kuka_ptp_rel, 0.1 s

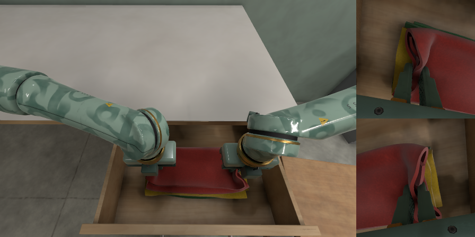R joints 117 40 -121 139 -134 82 -101, 385 -156 720, 7 0 -100, 0 -100 0, 8. L joints 103 23 -104 129 101 -98 138, 393 60 720, 9 0 -100, 0 -100 0, 12. Torso joints 144. Base. Head 0 54. Camera 235 0 1163, 58 0 -81, 0 -100 0

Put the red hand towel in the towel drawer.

R: PTP_REL {A1 -0.01, A2 -0.05, A3 0.04, A4 -0.08, A5 0.06, A6 0.00, A7 0.00}
R: GRIP(40.6)
L: PTP_REL {A1 -0.02, A2 0.13, A3 0.05, A4 0.15, A5 -0.06, A6 0.05, A7 0.01}
L: GRIP(48.2)
